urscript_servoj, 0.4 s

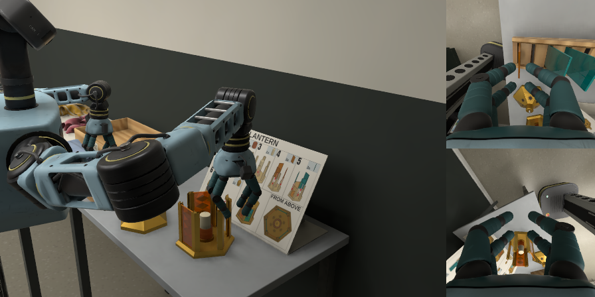R joints 126 66 -113 111 -73 95 53, 427 -291 271, 0 0 -100, -98 18 0, 22, tips 18 -19 131, 19 20 131, -19 19 131, -19 -19 131. L joints 109 113 -106 137 -89 101 41, 261 392 167, -9 -4 -99, 96 27 -10, 14, tips 19 15 131, 19 -15 131, -19 -15 131, -19 15 131. Torso joints 698. Base. Camera 61 -1004 704, 40 84 -35, 90 -43 1
servoj([2.2069, 1.1579, -1.9730, 1.9414, -1.2795, 1.6555, 0.9304]) # right
rq_move(204) # right
set_thumb([0.018, -0.019, 0.131]) # right
set_index([0.019, 0.020, 0.131]) # right
set_middle([-0.019, 0.019, 0.131]) # right
set_ring([-0.019, -0.019, 0.131]) # right
servoj([1.9086, 1.9801, -1.8462, 2.3912, -1.5616, 1.7619, 0.7165]) # left
rq_move(223) # left
set_thumb([0.019, 0.015, 0.131]) # left
set_index([0.019, -0.015, 0.131]) # left
set_middle([-0.019, -0.015, 0.131]) # left
set_ring([-0.019, 0.015, 0.131]) # left
set_torso([0.698])
set_base([0.000, 0.000, 0.0000])

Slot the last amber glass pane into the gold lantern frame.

set_thumb([0.018, -0.020, 0.131]) # right
set_ring([-0.019, -0.020, 0.131]) # right
servoj([1.8950, 2.0006, -1.8463, 2.3908, -1.5787, 1.7634, 0.6773]) # left
set_thumb([0.019, 0.016, 0.131]) # left
set_base([0.000, 0.000, -0.0003])
